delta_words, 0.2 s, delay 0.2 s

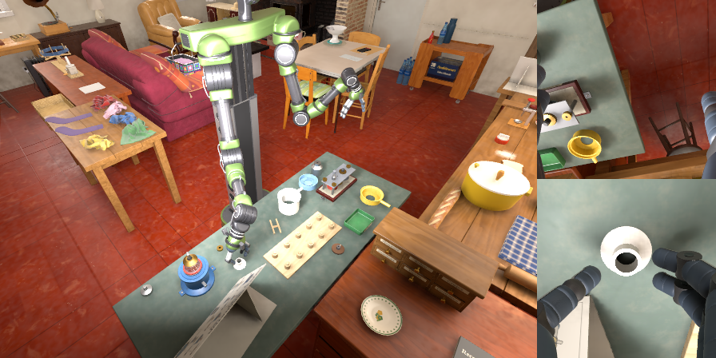R -163 1059 692, 0 100 1, 65 -1 76, 43, tips 0 -31 145, 12 30 146, -12 30 147. L 477 808 1499, 0 100 0, 92 0 40, 126, tips 0 75 145, 12 -74 147, -12 -74 147. Base. Camera 1875, -2 66 75, 100 3 0

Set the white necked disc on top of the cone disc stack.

R down 26 tipaway 0t500500500i500500500m500499500 L right 0 B500500500
